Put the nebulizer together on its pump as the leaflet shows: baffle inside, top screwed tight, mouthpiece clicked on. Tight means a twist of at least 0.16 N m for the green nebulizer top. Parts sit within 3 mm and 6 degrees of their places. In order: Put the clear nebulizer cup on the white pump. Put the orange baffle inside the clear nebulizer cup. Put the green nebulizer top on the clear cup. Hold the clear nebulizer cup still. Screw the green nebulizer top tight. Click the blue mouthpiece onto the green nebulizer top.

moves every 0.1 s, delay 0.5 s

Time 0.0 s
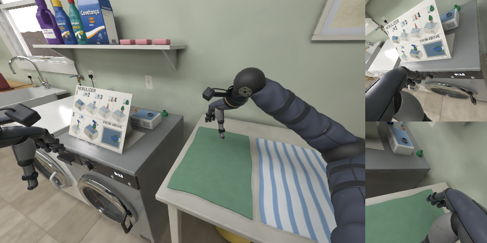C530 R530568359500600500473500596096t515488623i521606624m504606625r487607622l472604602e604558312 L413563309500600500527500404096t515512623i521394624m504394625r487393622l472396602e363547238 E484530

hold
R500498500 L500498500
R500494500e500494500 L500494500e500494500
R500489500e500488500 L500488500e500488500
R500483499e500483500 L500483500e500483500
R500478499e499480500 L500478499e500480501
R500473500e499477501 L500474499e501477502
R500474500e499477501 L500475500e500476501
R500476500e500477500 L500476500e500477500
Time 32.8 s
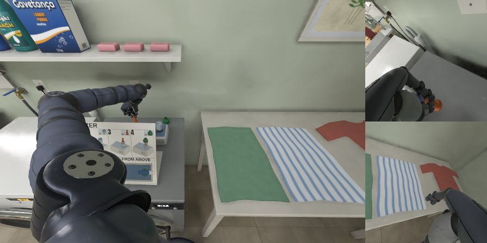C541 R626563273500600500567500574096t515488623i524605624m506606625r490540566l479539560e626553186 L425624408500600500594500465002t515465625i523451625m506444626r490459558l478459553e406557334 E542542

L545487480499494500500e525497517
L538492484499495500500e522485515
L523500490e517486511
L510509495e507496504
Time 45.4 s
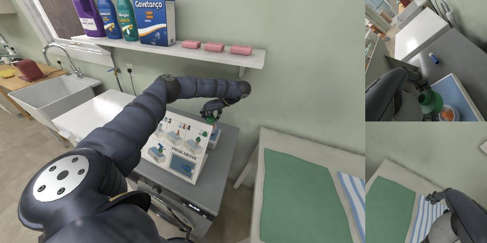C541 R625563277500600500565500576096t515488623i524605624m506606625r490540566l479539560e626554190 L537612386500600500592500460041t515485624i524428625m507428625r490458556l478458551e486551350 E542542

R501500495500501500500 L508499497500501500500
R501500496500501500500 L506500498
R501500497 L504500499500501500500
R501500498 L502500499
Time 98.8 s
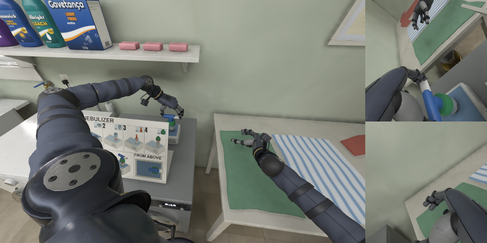C541 R569621361445545570579500562069t515505624i524588625m506588625r490540566l479539560e602595236 L483614392502599515401500512085t515502624i524402625m506402626r490457556l478458551e406554334 E542542

Lt500502500i500498500m500497500
Lt500503500i500496500m500496500
Lt500507499i500493499m500494500r500501502l500501501
Li500495499m500495500r500501504l501502505
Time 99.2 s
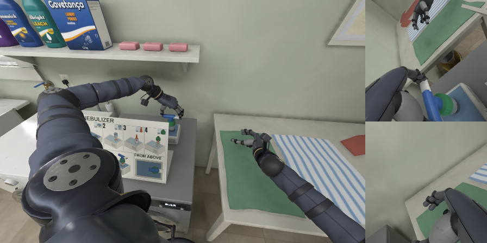C541 R569621361445545570579500562069t515505624i524588625m506588625r490540566l479539560e602595236 L483614392502599515401500512086t514503624i524402625m507402625r490457556l478458551e406554334 E542542

Ll500501503
L500494498r500501507l501502504
L500485496r500501505l501502503
L500473491r500501505
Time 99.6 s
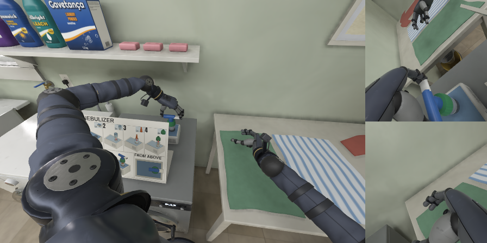C541 R569621361445545570579500562069t515505624i524588625m506588625r490540566l479539560e602595236 L483614392502599515401500512094t515506624i524398625m506398625r490457556l478458551e406554334 E542542

L501461485l500500502
L503455481
L505456480l500500501
L505464483l500500501
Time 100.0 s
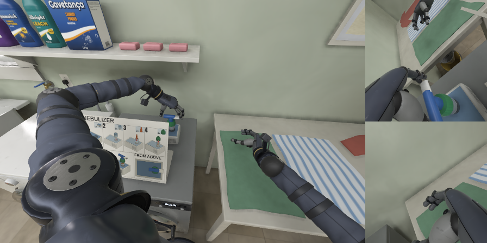C541 R569621361445545570579500562069t515505624i524588625m506588625r490540566l479539560e602595236 L483613392502599515401500512096t515512623i524394624m507394625r490459563l479461556e406554334 E542542

L505475487
L503485492
hold
hold
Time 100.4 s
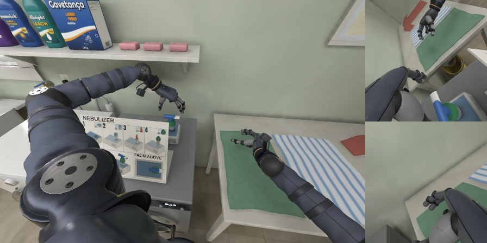C541 R569621361445545570579500562069t515505624i524588625m506588625r490540566l479539560e602595236 L484596385502599515401500512096t515512623i524394624m507394625r490460566l479461558e403552331 E542542

hold
hold
hold
hold
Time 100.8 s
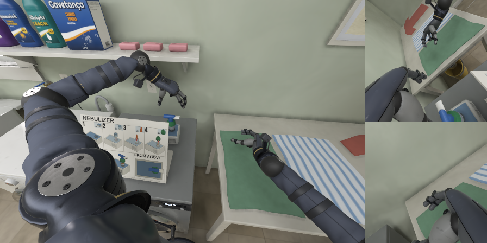C541 R569621361445545570579500562069t515505624i524588625m506588625r490540566l479539560e602595236 L486586381502599515401500512096t515512623i524394624m507394625r490460566l479461559e402551330 E542542

hold
hold
hold
hold
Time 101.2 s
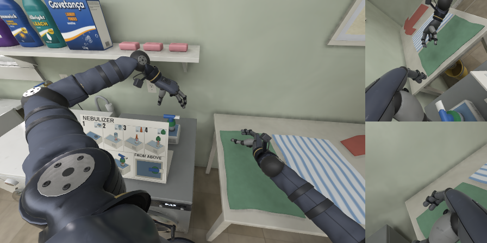C541 R569621361445545570579500562069t515505624i524588625m506588625r490540566l479539560e602595236 L486587381502599515401500512096t515512623i524394624m507394625r490460566l479461559e402551330 E542542

hold
hold
hold
hold
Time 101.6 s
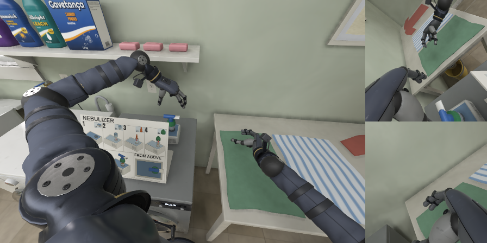C541 R569621361445545570579500562069t515505624i524588625m506588625r490540566l479539560e602595236 L486587381502599515401500512096t515512623i524394624m507394625r490460566l479461559e402551330 E542542

done
